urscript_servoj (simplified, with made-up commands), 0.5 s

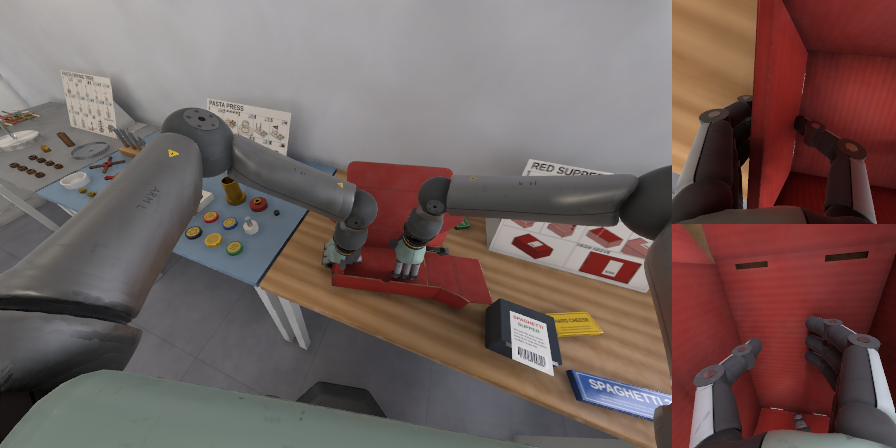R joints 96 29 -115 103 -65 -8 -18, 531 -138 26, 16 0 -99, -99 -1 -16, 50, tips 0 -35 145, 23 33 147, 0 33 147, -23 33 147. L joints 98 9 -119 102 -70 -14 -86, 515 52 24, 29 13 -95, 4 -99 -12, 21, tips 0 19 141, 23 -21 145, 0 -20 146, -23 -20 146. Torso joints 683. Base. Camera 125 9 629, 66 10 -74, 14 -99 0
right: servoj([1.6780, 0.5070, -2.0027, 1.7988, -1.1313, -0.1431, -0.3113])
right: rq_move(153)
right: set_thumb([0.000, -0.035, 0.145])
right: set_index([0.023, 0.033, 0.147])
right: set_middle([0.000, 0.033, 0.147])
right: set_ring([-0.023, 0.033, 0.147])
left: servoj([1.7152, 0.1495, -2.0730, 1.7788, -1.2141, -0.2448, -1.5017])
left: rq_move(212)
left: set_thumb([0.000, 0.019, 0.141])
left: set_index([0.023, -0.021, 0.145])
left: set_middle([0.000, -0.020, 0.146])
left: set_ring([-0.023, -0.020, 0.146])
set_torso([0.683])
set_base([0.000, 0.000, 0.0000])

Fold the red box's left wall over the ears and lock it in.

right: servoj([1.6552, 0.5082, -2.0201, 1.8003, -1.1068, -0.1817, -0.3179])
right: rq_move(141)
right: set_thumb([0.000, -0.034, 0.145])
right: set_index([0.023, 0.043, 0.149])
right: set_middle([0.000, 0.038, 0.148])
right: set_ring([-0.023, 0.045, 0.148])
left: servoj([1.6923, 0.1459, -2.0959, 1.7514, -1.2059, -0.2472, -1.5203])
left: rq_move(246)
left: set_thumb([0.000, 0.002, 0.135])
left: set_index([0.023, -0.013, 0.143])
left: set_middle([0.000, -0.010, 0.143])
left: set_ring([-0.023, -0.008, 0.142])
set_torso([0.681])
set_base([0.000, 0.000, -0.0003])
